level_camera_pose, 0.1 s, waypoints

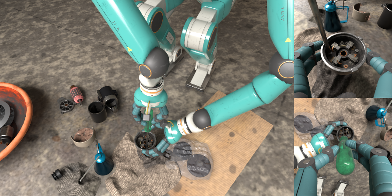R -15 579 382, -7 100 0, -99 -7 11, 13, tips 0 -15 145, 12 12 145, -12 18 146. L -32 766 407, -86 50 -8, -8 1 100, 72, tips 0 46 145, 12 -43 146, -12 -43 146. Camera 846, -3 78 63, 100 4 0
R496645345493600500401493511013t500500500i500500500m500500500 L492691352414550492492501600072t500500500i500500500m500500500

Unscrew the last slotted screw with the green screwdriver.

R502645347482598498402483511000t500527486i500480490m500472487 L492691352414550493493502600058t500466492i500529495m500528495
